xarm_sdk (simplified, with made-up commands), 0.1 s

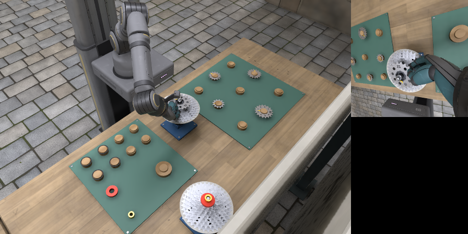R 436 -66 159, -44 85 -28, 39 -10 -92, 0, tips 17 52 93, 19 64 104, 4 61 105. Base. Camera 915 -550 892, -45 46 -77, 70 71 1
arm.set_servo_cartesian([436.2, -66.3, 159.4, -107.0, -16.5, 32.5])
arm.set_gripper_position(0)
arm.move_thumb(16.6, 52.4, 92.6)
arm.move_index(18.8, 63.9, 104.3)
arm.move_middle(4.3, 61.3, 104.6)
base.move(0.0, 0.0, 0.0)

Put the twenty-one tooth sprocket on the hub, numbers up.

arm.set_servo_cartesian([436.1, -66.3, 159.3, -106.9, -16.5, 32.5])
arm.set_gripper_position(232)
arm.move_thumb(10.9, 27.6, 104.7)
arm.move_middle(-0.8, 63.6, 107.0)
base.move(0.2, 0.2, 0.0)
